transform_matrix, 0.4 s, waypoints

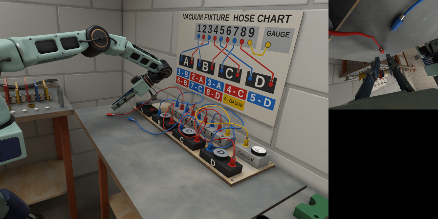R 542 167 909, -62 46 -64, -60 -80 0, 24. Base. Camera -4 -705 1287, 66 66 -36, 72 -69 6
matrix: 0.510 -0.601 -0.615 0.542 -0.387 -0.799 0.460 0.167 -0.768 0.003 -0.640 0.909; gripper: 0.024
base: 0.000 0.000 0.000

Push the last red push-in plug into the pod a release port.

matrix: 0.513 -0.601 -0.612 0.530 -0.388 -0.799 0.460 0.176 -0.766 0.002 -0.643 0.876
